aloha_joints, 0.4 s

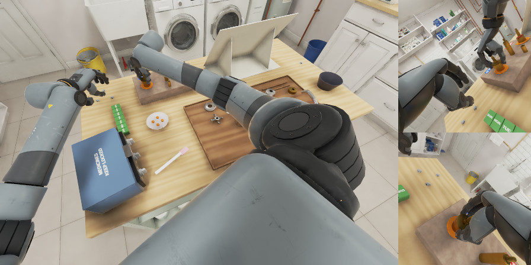R joints 48 36 -33 65 42 -60 21, 758 -260 88, -2 4 -100, 100 7 -1, 34, tips 16 21 124, 26 72 125, 6 71 124, -13 41 57. L joints 52 16 -41 70 46 -34 -1, 745 -79 148, 33 -33 -89, -62 63 -47, 32, tips 17 -23 124, 26 -71 125, 6 -71 124, -15 -71 121. Torso joints 727. Base. Head -40 57. Camera 104 -46 589, 42 -36 -83, -65 -76 0
[0.915, 0.281, -0.714, 1.215, 0.810, -0.598, -0.014, 0.33, 0.017, -0.023, 0.124, 0.026, -0.071, 0.125, 0.006, -0.071, 0.124, -0.015, -0.071, 0.121, 0.845, 0.621, -0.578, 1.132, 0.739, -1.050, 0.373, 0.35, 0.016, 0.021, 0.124, 0.026, 0.072, 0.125, 0.006, 0.071, 0.124, -0.013, 0.041, 0.057, 0.727, 0.000, 0.000, 0.000, -0.703, 0.987]

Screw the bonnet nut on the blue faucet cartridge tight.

[0.915, 0.280, -0.714, 1.214, 0.811, -0.597, -0.014, 0.33, 0.017, -0.022, 0.124, 0.026, -0.071, 0.125, 0.006, -0.070, 0.125, -0.015, -0.071, 0.121, 0.927, 0.440, -0.617, 0.973, 0.279, -1.359, 1.230, 0.20, 0.018, 0.036, 0.121, 0.025, 0.065, 0.123, 0.006, 0.066, 0.123, -0.013, 0.042, 0.056, 0.727, 0.000, 0.000, -0.001, -0.703, 0.987]
